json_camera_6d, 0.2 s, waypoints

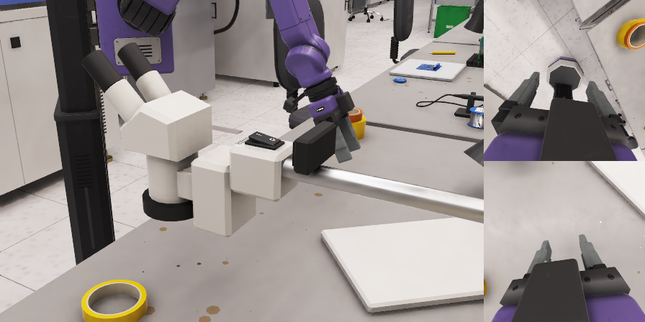R 221 -22 1106, 42 89 15, -44 34 -83, 57. L 99 -422 1558, 0 93 37, 24 36 -90, 94. Camera 482, 0 -93 -38
{"right": {"position": [0.221, -0.022, 1.106], "rotation": [0.796, -0.285, -0.534, -0.436, 0.343, -0.832], "gripper": 0.057}, "left": {"position": [0.099, -0.422, 1.558], "rotation": [0.970, -0.095, 0.223, 0.243, 0.363, -0.900], "gripper": 0.094}}

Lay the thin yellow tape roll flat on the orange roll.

{"right": {"position": [0.185, 0.010, 1.053], "rotation": [0.701, -0.306, -0.644, -0.564, 0.316, -0.763], "gripper": 0.057}, "left": {"position": [0.099, -0.422, 1.558], "rotation": [0.970, -0.095, 0.223, 0.243, 0.363, -0.900], "gripper": 0.094}}
